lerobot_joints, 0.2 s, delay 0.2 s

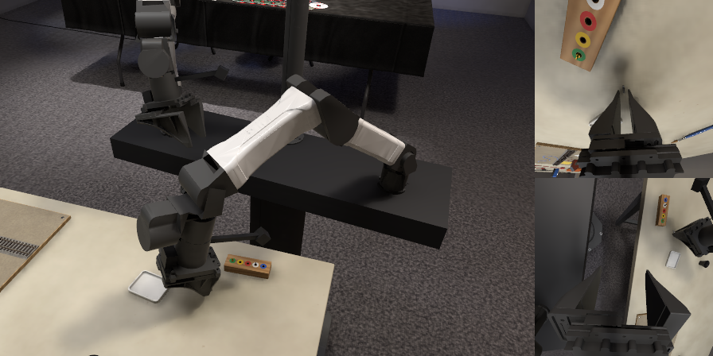R joints 30 -29 131 59 81 112, 234 -123 182, 21 30 -93, 96 12 25, 75. L joints 35 56 59 52 88 -8, 471 17 13, 17 -16 -97, 68 73 0, 14. Camera 917 296 679, -75 -27 -61, -37 93 3
{"right_j1.pos": 30.0, "right_j2.pos": -28.7, "right_j3.pos": 130.7, "right_j4.pos": 58.5, "right_j5.pos": 81.2, "right_j6.pos": 112.4, "right_grip.pos": 100, "left_j1.pos": 34.6, "left_j2.pos": 55.8, "left_j3.pos": 58.7, "left_j4.pos": 52.4, "left_j5.pos": 88.0, "left_j6.pos": -8.0, "left_grip.pos": 19}

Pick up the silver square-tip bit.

{"right_j1.pos": 30.0, "right_j2.pos": -28.7, "right_j3.pos": 130.7, "right_j4.pos": 58.5, "right_j5.pos": 81.2, "right_j6.pos": 112.4, "right_grip.pos": 100, "left_j1.pos": 34.6, "left_j2.pos": 55.9, "left_j3.pos": 58.7, "left_j4.pos": 52.3, "left_j5.pos": 88.2, "left_j6.pos": -7.8, "left_grip.pos": 8}
